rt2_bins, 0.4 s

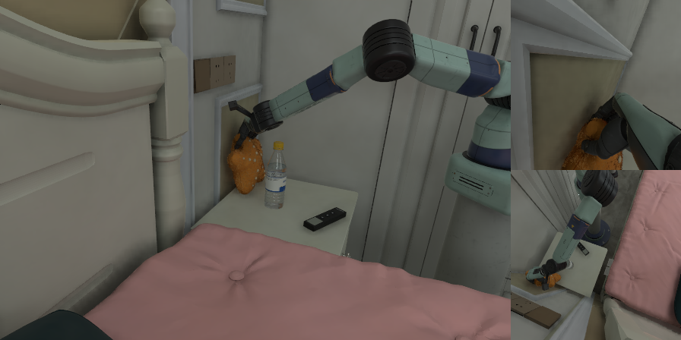R 584 507 169, 47 23 -85, 82 -47 32, 28, tips 18 14 125, 22 53 126, 4 62 129, -12 68 121, -27 84 109. Camera -541 962 543, 84 -39 -37, -40 -91 5

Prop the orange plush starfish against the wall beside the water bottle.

0 127 129 127 128 128 128 186 128 112 131 129 149 133 127 147 131 128 139 129 128 133 127
